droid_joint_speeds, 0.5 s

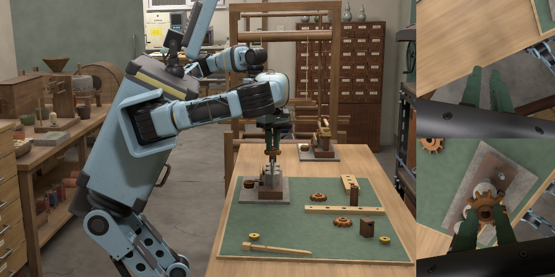R joints 132 23 -96 105 -77 87 -45, 452 -60 193, 0 -1 -100, -81 -59 0, 23. L joints 153 67 -108 114 109 -98 0, 428 348 262, 0 0 -100, -73 -69 0, 14. Torso joints 400. Base. Camera 254 -1863 671, -1 97 -24, 100 1 -3

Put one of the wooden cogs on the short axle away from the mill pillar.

[-0.04, -0.03, -0.03, 0.00, -0.05, -0.03, 0.05, 1.00, 0.00, 0.00, 0.00, 0.00, 0.00, 0.00, 0.00, 0.88, 0.001, 0.000, 0.000, 0.000]
